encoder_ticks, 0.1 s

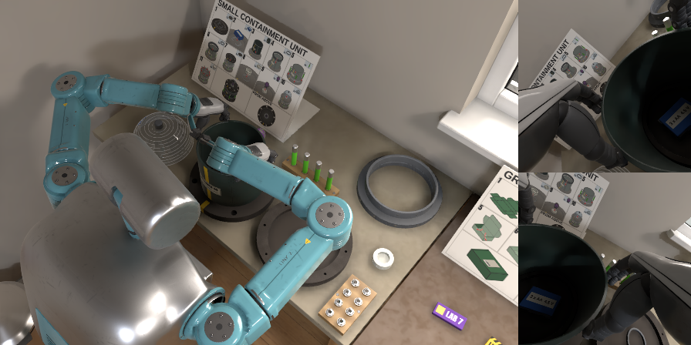R joints 112 8 -89 108 60 -95 114, 505 52 921, 4 17 -98, 98 -22 0, 78, tips 10 0 124, 19 94 125, 4 93 125. L joints 100 57 -74 126 59 -86 60, 532 227 921, 2 8 -100, -100 9 -1, 78, tips 11 1 124, 19 -95 125, 4 -91 125. Torso joints 173. Base. Camera -79 -503 2050, 43 38 -82, 67 -74 0
3327,2138,1034,3272,2731,965,3347,78,10,0,124,19,94,125,4,93,125,3185,2700,1203,3477,2724,1067,2727,78,11,1,124,19,-95,125,4,-91,125,173,0,0,2048

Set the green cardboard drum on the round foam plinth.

3326,2140,1035,3277,2728,970,3347,62,15,3,125,21,90,126,4,92,125,3186,2699,1203,3478,2727,1068,2725,77,15,-1,124,21,-94,125,4,-92,125,172,0,0,2048
